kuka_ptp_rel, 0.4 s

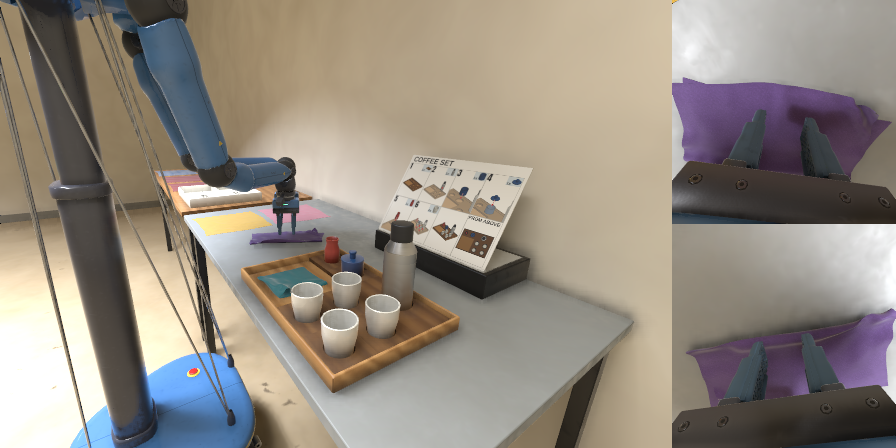R joints -32 13 76 0 -89 -32, 449 13 851, 0 -1 -100, -90 44 0, 40. L joints -15 12 78 0 -90 -102, 495 108 853, 0 0 -100, 89 -45 0, 40. Torso joints 798. Base. Camera -16 -1034 1233, 52 80 -30, 84 -54 2

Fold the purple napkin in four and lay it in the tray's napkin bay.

R: PTP_REL {A1 0.11, A2 0.87, A3 -5.38, A4 0.01, A5 4.34, A6 -0.57}
L: PTP_REL {A1 -0.35, A2 0.81, A3 -5.36, A4 -0.04, A5 4.35, A6 0.84}
